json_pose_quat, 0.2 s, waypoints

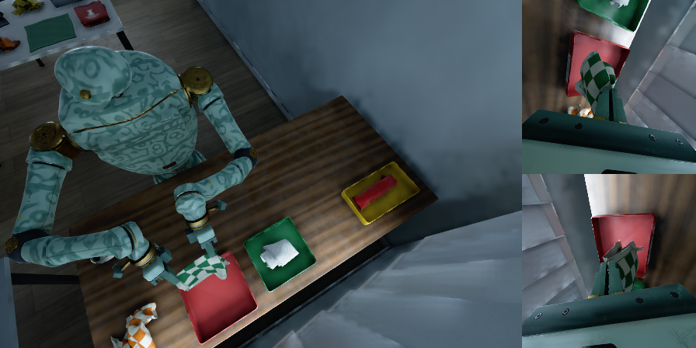R 622 -107 224, 57 14 -81, -80 -11 -58, 3. L 606 20 224, 60 -14 -79, 80 12 59, 3. Base. Camera 763 118 1005, -37 21 -91, 50 87 0
{"right": {"position": [0.622, -0.107, 0.224], "rotation": [0.249, -0.724, 0.617, -0.181], "gripper": 0.003}, "left": {"position": [0.606, 0.020, 0.224], "rotation": [0.282, 0.644, 0.693, 0.160], "gripper": 0.003}, "base": [0.000, 0.000, 0.000]}

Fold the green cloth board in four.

{"right": {"position": [0.640, -0.109, 0.220], "rotation": [0.286, -0.688, 0.637, -0.200], "gripper": 0.000}, "left": {"position": [0.635, 0.019, 0.222], "rotation": [0.299, 0.665, 0.656, 0.196], "gripper": 0.000}}
